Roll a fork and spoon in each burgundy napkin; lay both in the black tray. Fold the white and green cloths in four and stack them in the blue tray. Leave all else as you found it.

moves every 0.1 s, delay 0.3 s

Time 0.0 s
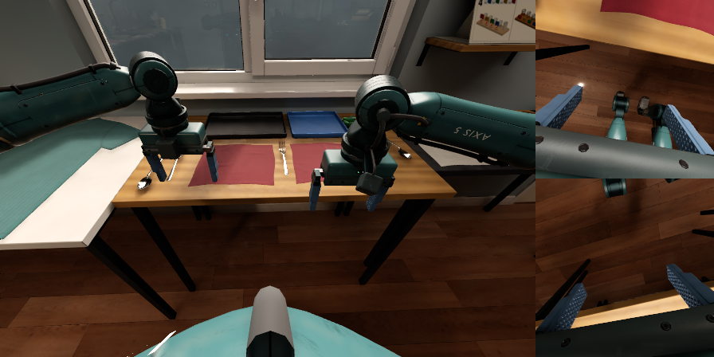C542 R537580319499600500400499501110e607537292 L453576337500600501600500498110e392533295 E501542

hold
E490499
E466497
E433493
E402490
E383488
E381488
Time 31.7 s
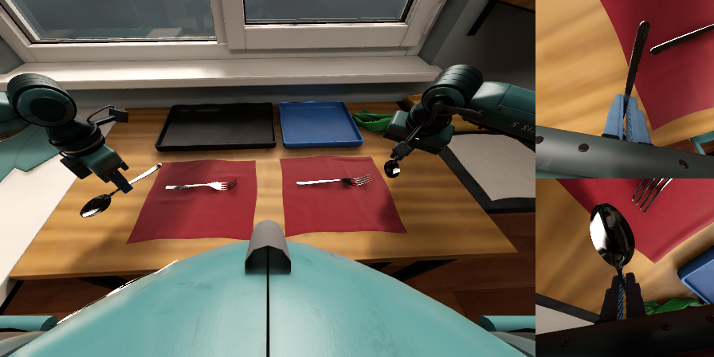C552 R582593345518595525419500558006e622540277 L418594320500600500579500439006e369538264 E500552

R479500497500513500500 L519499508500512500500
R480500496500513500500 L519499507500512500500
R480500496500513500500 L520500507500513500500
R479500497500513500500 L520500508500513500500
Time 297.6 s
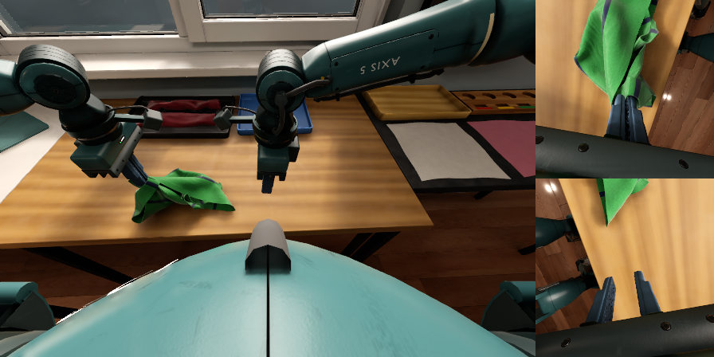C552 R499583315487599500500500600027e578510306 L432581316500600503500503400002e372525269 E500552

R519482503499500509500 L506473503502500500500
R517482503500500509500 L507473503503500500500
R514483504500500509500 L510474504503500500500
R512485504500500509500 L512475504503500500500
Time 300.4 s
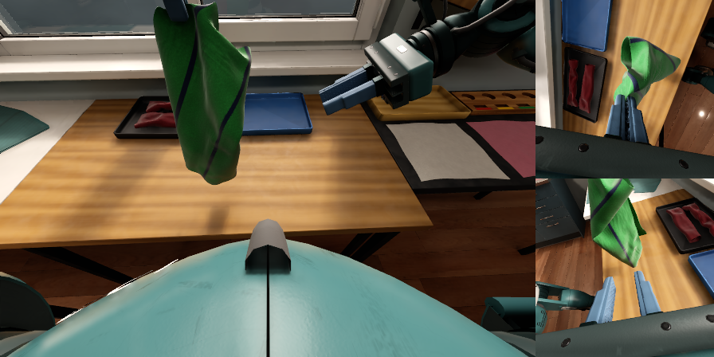C552 R522543328412548500500500600027e623531276 L473514327500594533500533406002e406488286 E500552

hold
L500500500
hold
hold
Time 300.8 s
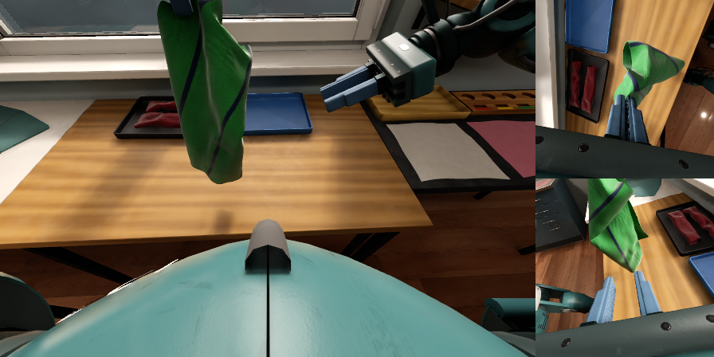C552 R522543328412547500500500600027e623531276 L474514328500594534500534406002e407487286 E500552

hold
hold
hold
L500500501 E500496
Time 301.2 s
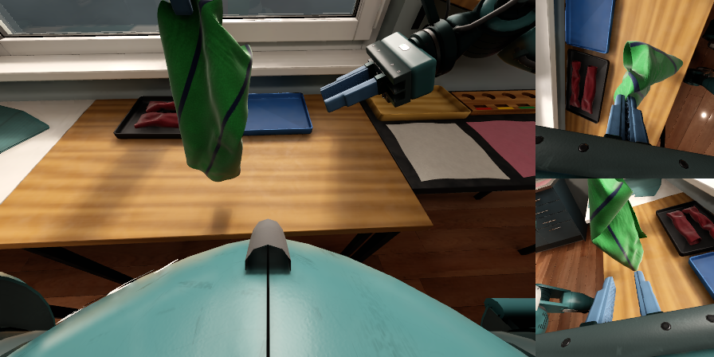C552 R522543328412547500500500600027e623531276 L474514328500594534500534406002e407487286 E500552

E500478
E500454
E500438
E500442
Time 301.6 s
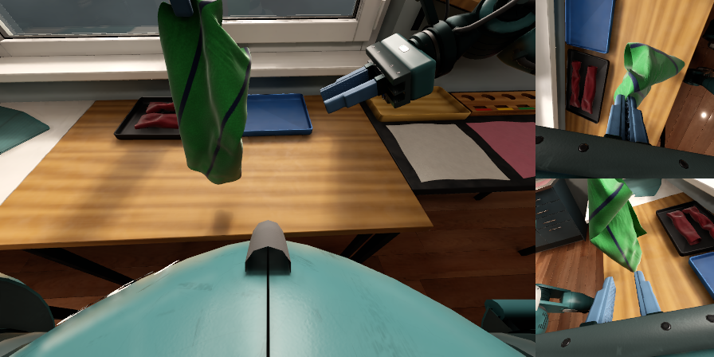C550 R522543327412547500500500600027e623531275 L474514328500594534500534406002e407488286 E500550

hold
hold
hold
hold
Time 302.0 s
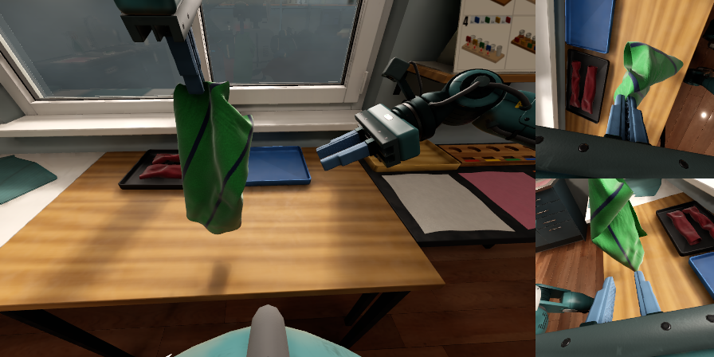C537 R522548324412547500500500600027e623536272 L474519325500594534499534406002e407492284 E500537

hold
hold
hold
hold
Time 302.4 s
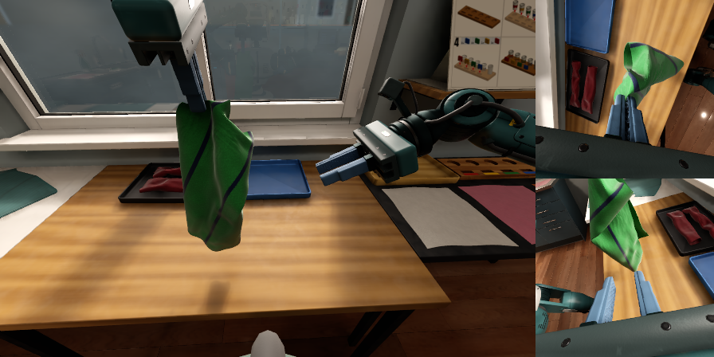C536 R522548324412547500500500600027e623537272 L474520325500594534499534406002e407493284 E500535

hold
hold
hold
hold
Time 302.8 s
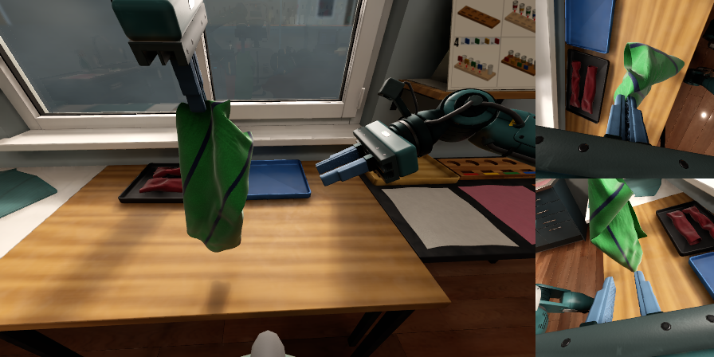C536 R522548324412547500500500600027e623537272 L474520325500594534499534406002e407493284 E500535

hold
hold
hold
hold
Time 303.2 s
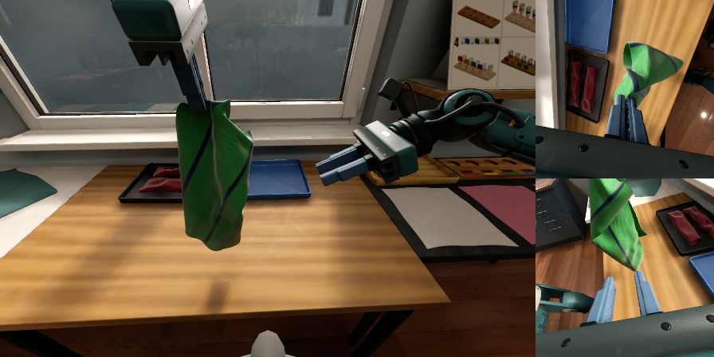C536 R522548324412547500500500600027e623537272 L474520325500594534499534406002e407493284 E500535

hold
hold
hold
hold
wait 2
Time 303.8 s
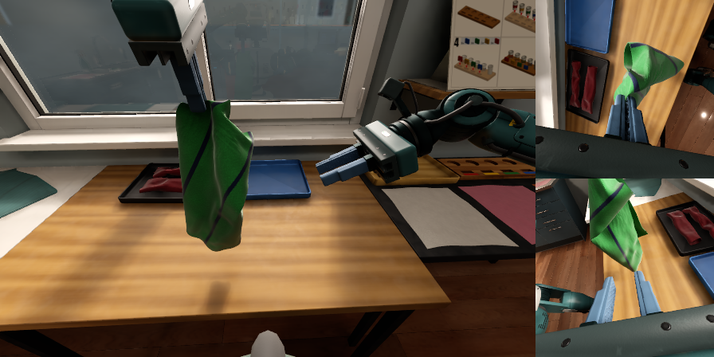C536 R522548324412547500500500600027e623537272 L474520325500594534499534406002e407493284 E500535

hold
hold
hold
R498498502500499500513
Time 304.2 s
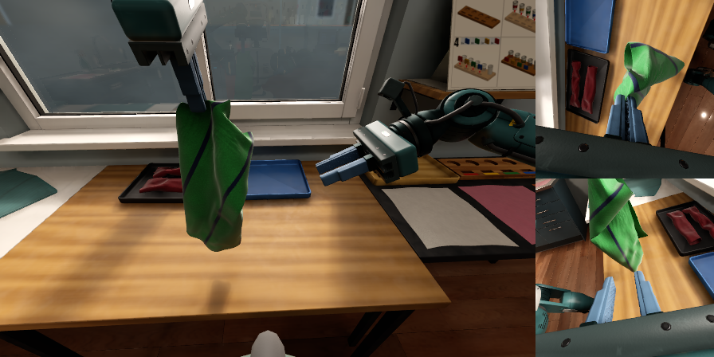C536 R522548324412547500500500600027e623537272 L474520325500594534499534406002e407493284 E500535

R495494504500498501500
R491490507500496502500
R489488509500495503500
R487487510500495503500
R487486509500494503500e486496518
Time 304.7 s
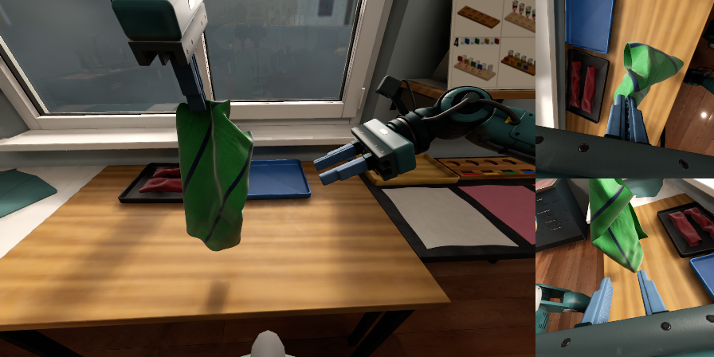C536 R521547325411546498498500600040e621536275 L474519325500594534499534406002e407493284 E500535

R487486509499494503500e485495518
R488486510499495503500e485497517
R488486510500495503500e484498517
R488487510500494503500e483496516
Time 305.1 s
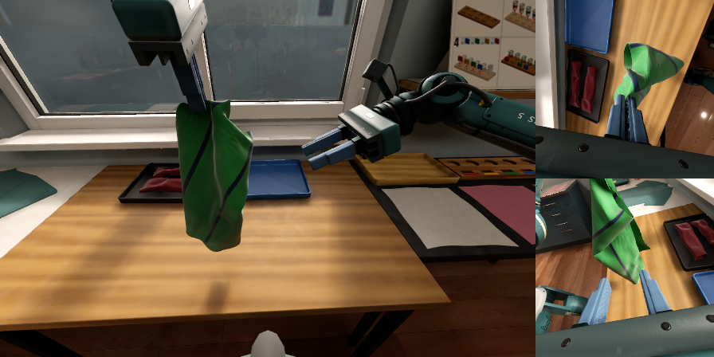C536 R515541329410542490489500599040e614535284 L474519325500594534499534406002e407493284 E500535

R487486510500494504500e482496516
R488486509499495503500e482499516
R491490507499496502500e486498511
R494494505500497502500e490500508
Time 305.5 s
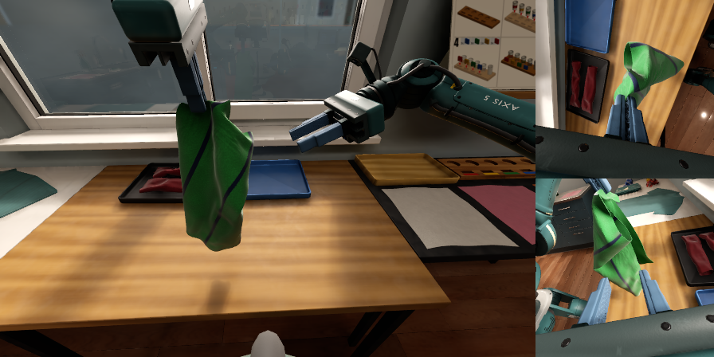C536 R510534334409537481480500598040e607533291 L474519325500594534499534406002e407493283 E500535

R497496503e494500505
hold
R500500499
hold
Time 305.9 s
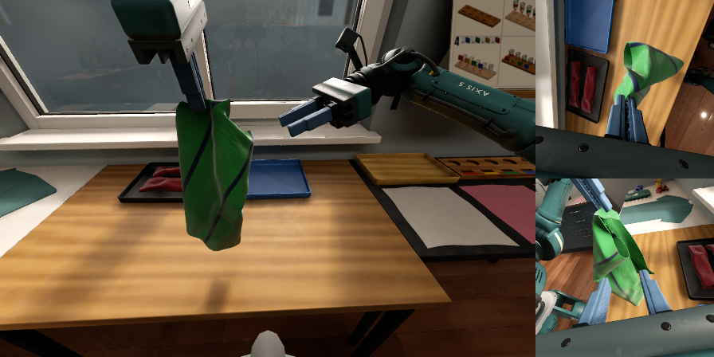C536 R506530337409534476474500597040e602533295 L474519325500594534499534406002e407493283 E500535

hold
hold
L500500501500502500500
L500500502500504500500
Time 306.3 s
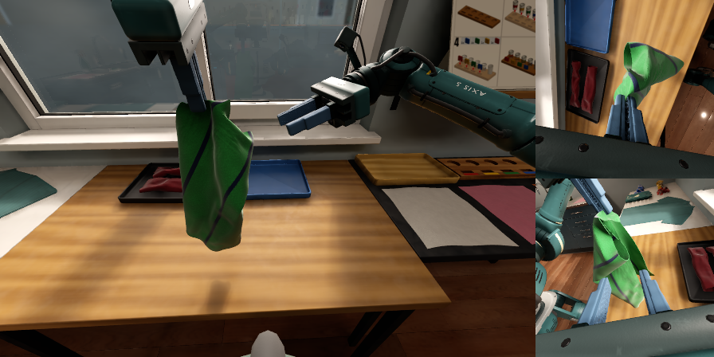C536 R506530337409534476474500597040e602533295 L474519325500594534499534406002e407493284 E500535

L501500504500506499500
L501500505500508499500
L501500506500510500500
L502500507501512500500
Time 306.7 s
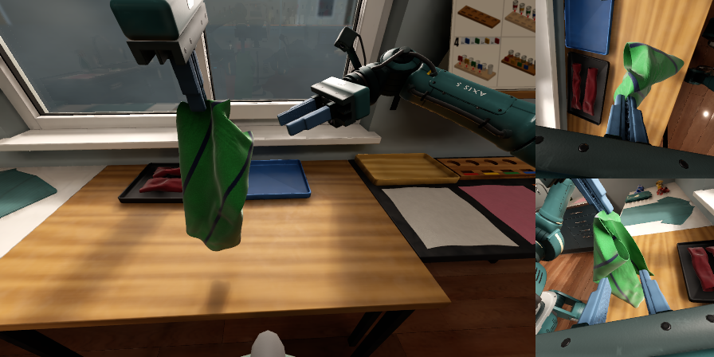C536 R506530337409534476474500597040e602533295 L474519326502594534494534406002e406494284 E500535

L502500508501513500500
L502500509500514500500e498505503
L502500509500515500500e499505503
L502500508500515500500e499506504
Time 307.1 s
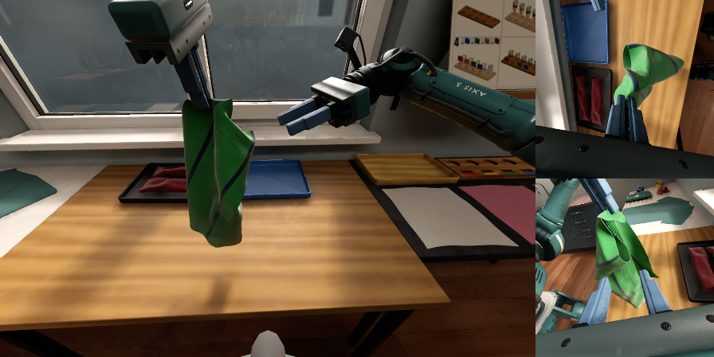C536 R506530337409534476474500597040e602533295 L475520329508594533478534409002e405497286 E500535

L501500508500515500500e499507505
L501500509500515500500e499507505
L502500509500515499500e500507505
L502499508500515499500
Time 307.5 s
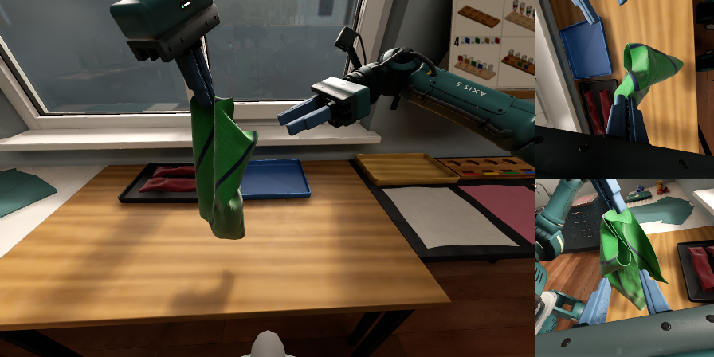C536 R506530337409534476474500597040e602533295 L476519332515594530458534416002e405499288 E500535

L502500508500515500500
L502500508500514500500
L502500508500514500500
L502500508501515500500
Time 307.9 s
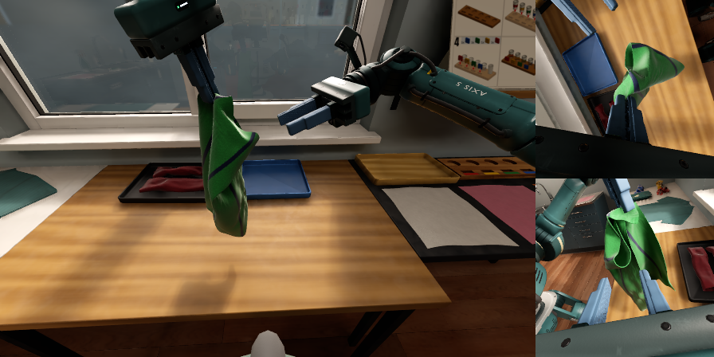C536 R506530337409534476474500597040e602533295 L476519336522594526440534428002e405502290 E500535

L501500508501515500500
L501499508500515500500
L501500508500515500500
L502500508500515500500e506501504
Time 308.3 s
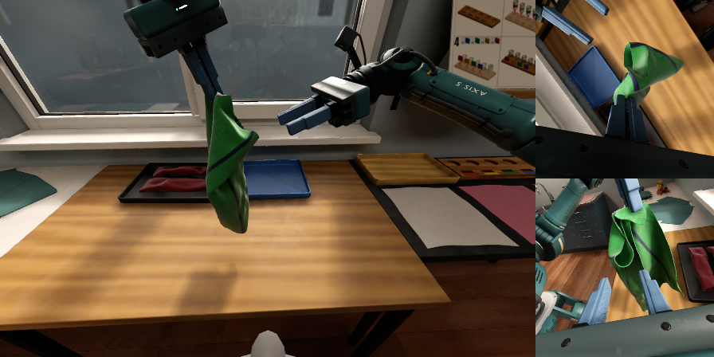C536 R506530337409534476474500597040e602533295 L477519340527594521425534443002e407505293 E500535

L502500507500514500500
L501500507500512500500
L500500506500511500500
L501500505500509500500
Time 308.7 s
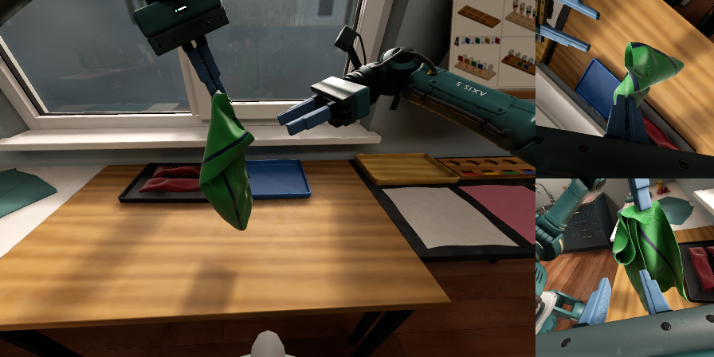C536 R506530337409534476474500597040e602533295 L478519343531594514414534462002e410506295 E500535

R500500500 L501500503501507500500
L500500502500505500500
hold
L500500501
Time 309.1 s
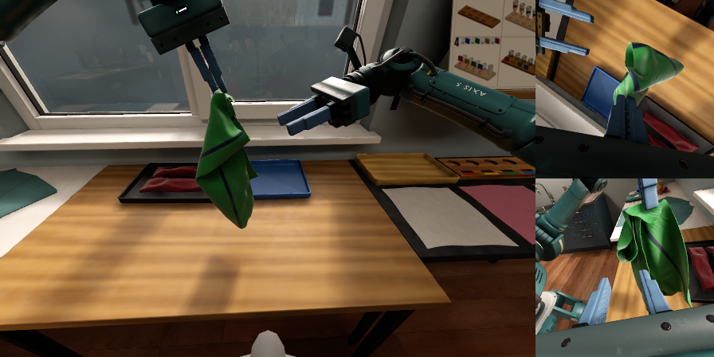C536 R506530337409534476474500597040e602533295 L478520345533594510410534474002e412507297 E500535

hold
hold
hold
hold
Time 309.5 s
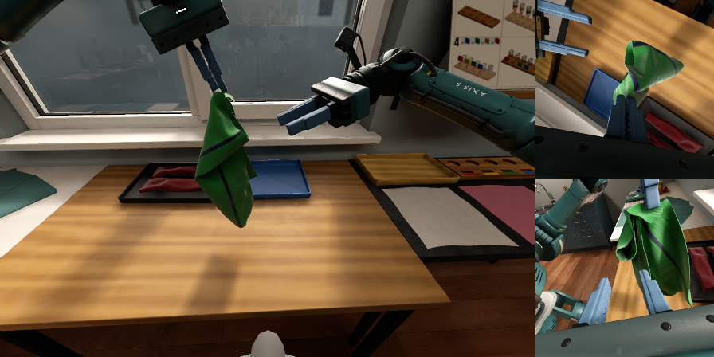C536 R506530337409534476474500597040e602533295 L478520346533594508409534476002e413507297 E500535

hold
hold
hold
hold
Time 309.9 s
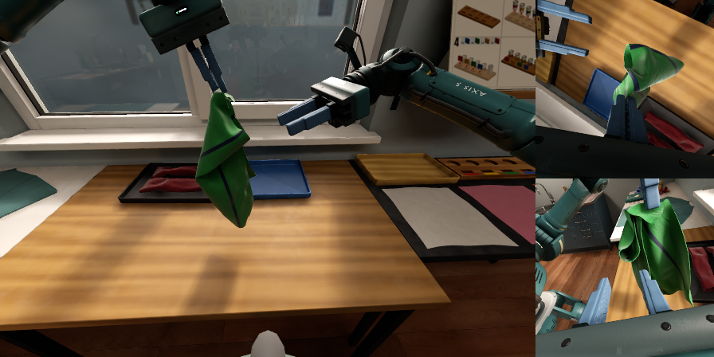C536 R506530337409534476474500597040e602533295 L478520346533594508409534476002e413507297 E500535

hold
hold
hold
hold
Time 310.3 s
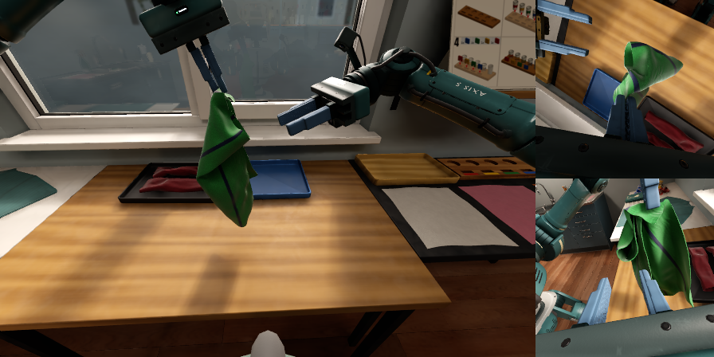C536 R506530337409534476474500597040e602533295 L478520346533594508409534476002e413507297 E500535

hold
hold
hold
hold
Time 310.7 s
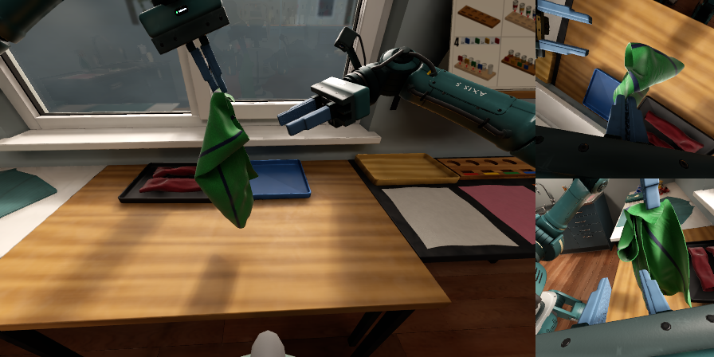C536 R506530337409534476474500597040e602533295 L478520346533594508409534476002e413507297 E500535

hold
hold
hold
hold
hold
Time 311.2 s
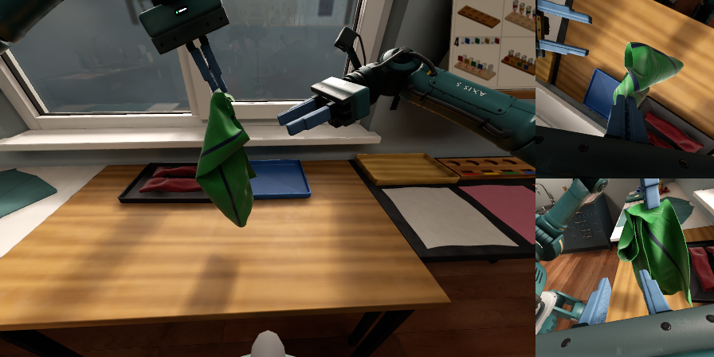C536 R506530337409534476474500597040e602533295 L478520346533594508409534476002e413507297 E500535

hold
R500500500498501499506
R499500500497502499500
R499500500495502498500
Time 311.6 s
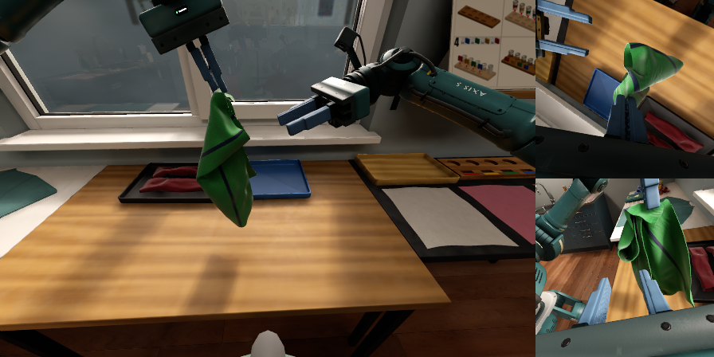C536 R506530337409534476474500597040e602533295 L478520346533594508409534476002e413507297 E500535

R499500500493503497500
R498500499492503497500
R497500499490504496500
R497500499488505496500
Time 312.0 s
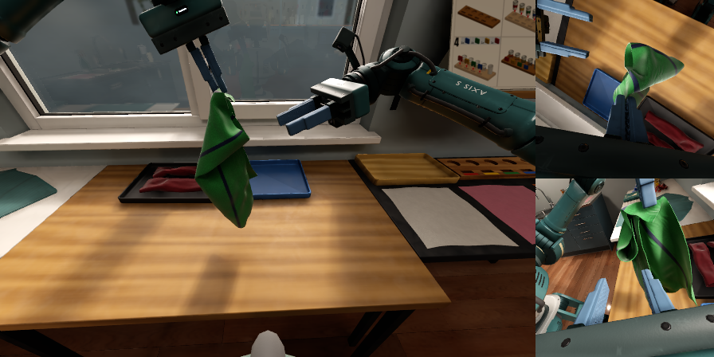C536 R506530337409535476478508597046e602532295 L478520346533594508409534476002e413507297 E500535

R497500499487506495500
R497500499487506495500
R496499499487505495500
R496500499487505495500
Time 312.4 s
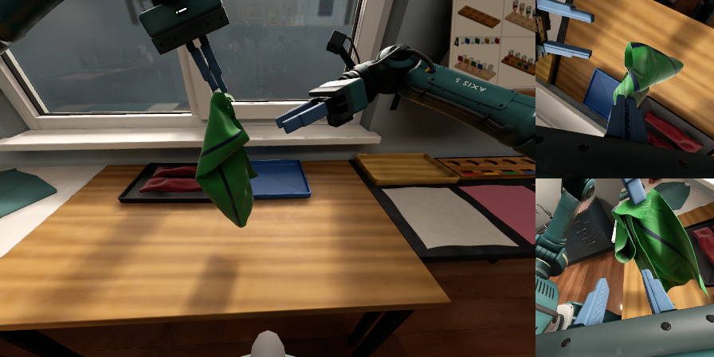C536 R504530336410537477486526595046e602530295 L478520346533594508409534476002e413507297 E500535

R497500499487506495500
R497500498487506495500
R497500498487506495500
R497500499487505495500e497489499
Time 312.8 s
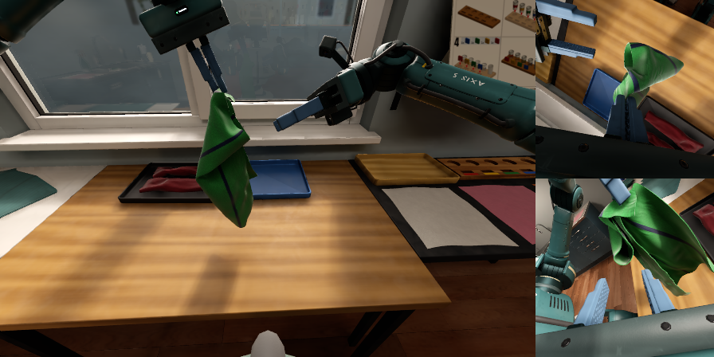C536 R503530336411538476496546589046e601527295 L478520346533594508409534476002e413507297 E500535

R497499499487505495500
R497500499487506495500
R497500499486506495500
R497500499486506495500
